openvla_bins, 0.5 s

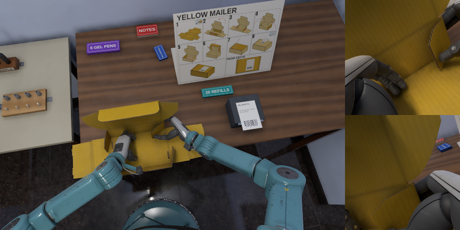R -64 61 959, -91 23 34, -11 -94 33, 31, tips 15 24 124, 21 71 126, 4 69 125. L -152 130 948, 25 26 93, 16 94 -30, 61, tips 16 -10 124, 21 -87 126, 4 -85 124. Base. Camera 1736, 1 -34 -94

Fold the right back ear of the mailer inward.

148 123 129 130 147 121 45 128 137 126 128 123 127 128 126 127 128 128 128 128 128 128 172 128 128 128 128 128 128 128 128 128 128 128 128
